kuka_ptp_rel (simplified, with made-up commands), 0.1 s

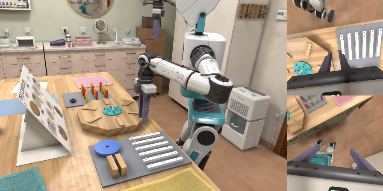R joints 153 38 -111 102 -39 101 -121, 329 -174 1250, 0 0 -100, 0 -100 0, 128. L joints 124 102 -115 127 89 -100 60, 294 436 972, 1 0 -100, -55 83 -1, 28. Torso joints 384. Base. Camera 158 1313 1442, 14 -91 -38, -98 -17 5

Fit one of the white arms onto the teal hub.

L: PTP_REL {A1 -1.43, A2 3.02, A3 -0.21, A4 0.65, A5 -2.03, A6 0.88, A7 -2.25}
